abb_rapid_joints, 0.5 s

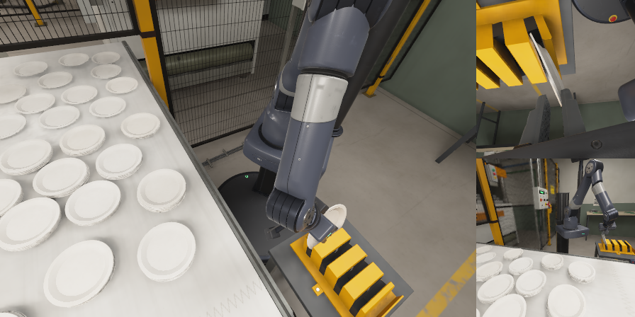R joints -14 42 103 35 66 18, 331 191 912, -49 42 -77, -50 -85 -15, 16. Torso joints 529. Camera 669 70 1438, -62 -22 -75, -42 90 8
MoveAbsJ [-14.4,41.8,102.8,35.2,65.5,18.1], vmax, fine, tool0;
g_MoveTo 16.1;
Set_torso [528.7];

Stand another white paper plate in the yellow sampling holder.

MoveAbsJ [-3.7,38.0,104.0,33.0,68.0,12.5], vmax, fine, tool0;
